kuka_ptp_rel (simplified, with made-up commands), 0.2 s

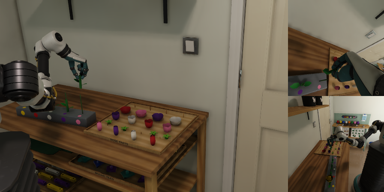R joints 55 -1 72 -36 -106 49, 598 -315 242, 0 -1 -100, 42 -91 1, 3, tips 15 38 125, 24 56 126, 6 57 126, -10 41 61, -22 40 55. Torso joints 380. Base. Camera -891 -411 693, 92 -14 -37, -16 -99 -5

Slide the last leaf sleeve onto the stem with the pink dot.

PTP_REL {A1 -0.04, A2 0.41, A3 -0.03, A4 0.51, A5 0.07, A6 0.01}
GRIP(0.0)
SET_base({forward 1.7, left 40.6, turn_left -5.69})
